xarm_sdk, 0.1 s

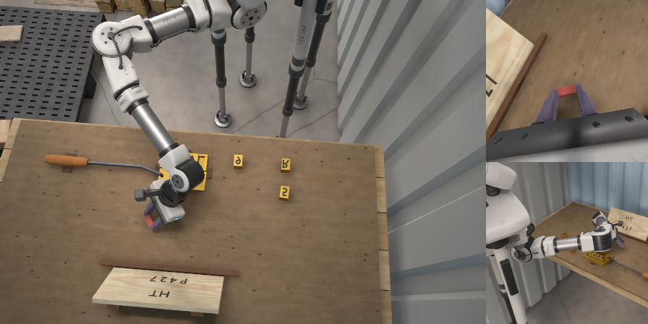R 832 12 827, 50 -34 -80, -57 -82 0, 34. Base. Camera 923 332 1878, -31 -15 -94, -44 90 0
arm.set_servo_cartesian([832.4, 11.9, 826.5, -179.7, -37.2, -35.1])
arm.set_gripper_position(267)
base.move(0.0, 0.0, 0.0)

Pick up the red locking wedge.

arm.set_servo_cartesian([825.7, 13.6, 852.5, -179.7, -37.2, -35.8])
arm.set_gripper_position(190)
